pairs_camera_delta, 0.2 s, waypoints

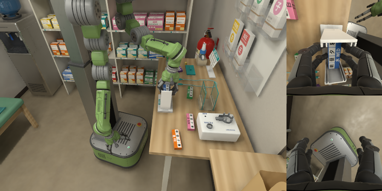R -164 328 1140, 27 61 75, -79 58 -19, 126, tips 18 -74 147, 18 74 147, -18 74 147, -18 -74 147. L 134 -21 984, -11 74 67, -99 -14 0, 31, tips 18 24 146, 18 -23 146, -18 -24 146, -18 23 146. Base. Camera 1508, -3 -75 -66

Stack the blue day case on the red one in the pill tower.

R: position x=+0 y=+0 z=+0 rotation rx=-0.1 ry=+0.5 rz=-0.1 thumb thumb_x=+0 thumb_y=+0 thumb_z=+0 index index_x=+0 index_y=+0 index_z=+0 middle middle_x=+0 middle_y=+0 middle_z=+0 ring ring_x=+0 ring_y=+0 ring_z=+0 | L: position x=+1 y=+29 z=+25 rotation rx=-0.3 ry=+0.2 rz=+0.2 grip=-15 thumb thumb_x=+0 thumb_y=-6 thumb_z=-2 index index_x=+0 index_y=+11 index_z=-3 middle middle_x=+0 middle_y=+11 middle_z=-3 ring ring_x=+0 ring_y=-11 ring_z=-3
